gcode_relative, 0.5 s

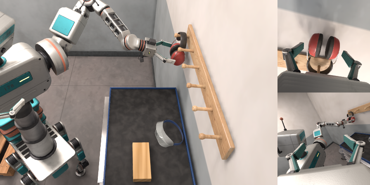R 389 -66 562, -38 92 -7, 89 35 -30, 144. L 516 772 327, 69 68 -27, -70 71 0, 144. Camera 1057 -144 1133, -44 51 -74, 73 68 4

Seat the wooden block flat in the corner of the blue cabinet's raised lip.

T1 G91 G1 X0.0 Y0.0 Z0.0 A0.0 B0.0 C0.0 S144.0
T2 G91 G1 X-8.4 Y-42.1 Z-7.9 A-13.3 B-12.6 C-0.3 S144.0
